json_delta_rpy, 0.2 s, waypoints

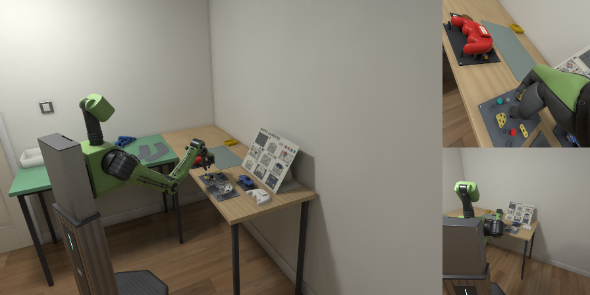R 668 -92 66, 0 0 -100, 98 18 0, 11, tips 15 29 124, 15 66 126, 7 44 74, -10 40 66. Base. Camera -512 -1292 892, 68 62 -38, 66 -75 -4

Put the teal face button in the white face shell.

{"arm": {"position": {"x": 2.9, "y": 18.1, "z": -0.1}, "rotation": {"roll": 0.0, "pitch": 0.0, "yaw": 2.5}, "thumb": {"thumb_x": 0.2, "thumb_y": 0.5, "thumb_z": 0.0}, "index": {"index_x": -0.2, "index_y": 0.6, "index_z": 0.0}, "middle": {"middle_x": -0.1, "middle_y": 0.1, "middle_z": -0.6}, "ring": {"ring_x": 0.0, "ring_y": 0.0, "ring_z": -0.8}}}
